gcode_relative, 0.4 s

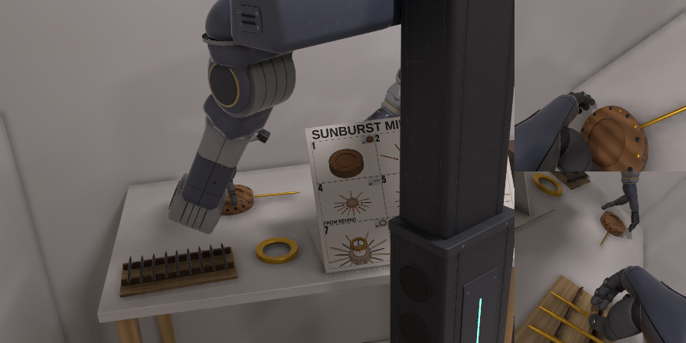R 428 -344 860, 0 0 -100, 46 89 0, 11, tips 15 34 125, 24 59 125, 6 59 125, -10 40 66, -21 39 59. L 574 12 837, 0 0 -100, -94 35 0, 96, tips 15 27 115, 21 -120 115, 4 -120 116, -13 -121 112, -27 -114 95. Base. Camera -626 634 1479, 79 -47 -40, -54 -84 -9

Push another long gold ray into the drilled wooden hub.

T1 G91 G1 X0.0 Y0.0 Z0.0 A0.0 B0.0 C0.0 S10.4
T2 G91 G1 X0.0 Y0.1 Z-4.3 A-0.3 B-0.2 C16.6 S96.0
